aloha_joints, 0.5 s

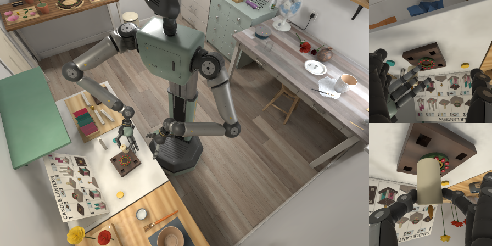R joints 80 31 -146 115 10 -62 30, 475 -128 923, 66 14 -74, -18 98 3, 33, tips 0 -27 145, 23 86 142, 0 23 146, -23 86 142. L joints 24 41 -57 124 -55 -52 -14, 402 47 969, 35 -37 -86, 76 65 4, 126, tips 0 76 145, 23 -74 147, 0 -74 147, -23 -74 147. Torso joints 923. Base. Camera 819 434 2105, -49 -21 -84, -44 90 3
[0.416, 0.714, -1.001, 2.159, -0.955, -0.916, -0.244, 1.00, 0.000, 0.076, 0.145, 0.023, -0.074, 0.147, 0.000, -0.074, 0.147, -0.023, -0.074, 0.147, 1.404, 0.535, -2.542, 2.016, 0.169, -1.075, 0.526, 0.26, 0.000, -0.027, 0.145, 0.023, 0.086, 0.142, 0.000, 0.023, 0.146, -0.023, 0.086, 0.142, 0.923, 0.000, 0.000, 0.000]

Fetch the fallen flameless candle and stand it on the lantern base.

[0.416, 0.715, -1.001, 2.162, -0.956, -0.917, -0.243, 1.00, 0.000, 0.076, 0.145, 0.023, -0.074, 0.147, 0.000, -0.074, 0.147, -0.023, -0.074, 0.147, 1.297, 0.548, -2.467, 1.834, 0.339, -0.884, 0.217, 0.15, 0.000, -0.017, 0.142, 0.023, 0.091, 0.139, 0.000, 0.008, 0.142, -0.023, 0.086, 0.142, 0.922, 0.000, 0.000, 0.000]
